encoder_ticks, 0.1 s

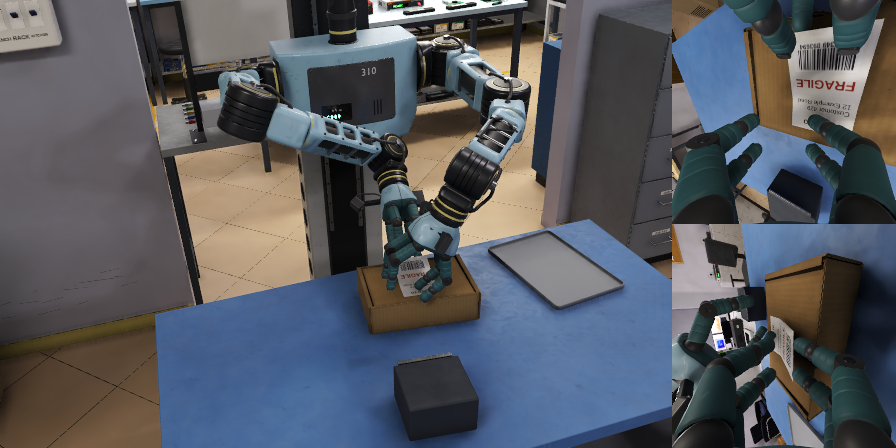R joints 102 8 -117 115 36 -90 -57, 495 0 823, 85 -7 -52, -52 4 -86, 18, tips 19 -17 131, 19 17 131, -19 17 131, -19 -17 131. L joints 86 9 -88 50 110 -70 -59, 591 -35 822, -1 -50 -87, 10 86 -49, 49, tips 18 32 131, 19 -33 132, -19 -33 131, -19 33 131. Torso joints 549. Base. Camera 1437 -310 1461, -85 16 -50, 22 97 -7
3203,2141,712,3352,2457,1025,1401,18,19,-17,131,19,17,131,-19,17,131,-19,-17,131,3030,2155,1050,2622,3297,1248,1373,49,18,32,131,19,-33,132,-19,-33,131,-19,33,131,549,0,0,2048

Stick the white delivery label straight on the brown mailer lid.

3201,2139,712,3346,2457,1028,1399,18,19,-17,131,19,17,131,-19,17,131,-19,-18,131,3020,2159,1049,2625,3295,1260,1365,68,18,51,131,19,-33,132,-19,-33,131,-19,33,131,548,0,0,2048
